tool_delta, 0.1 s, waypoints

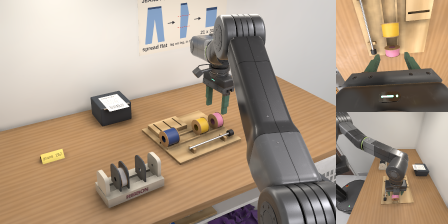R 175 639 1188, 0 100 -1, -56 1 83, 70. Camera 737, 0 49 87, 100 -1 0

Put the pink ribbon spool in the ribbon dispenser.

R498500507500500500500
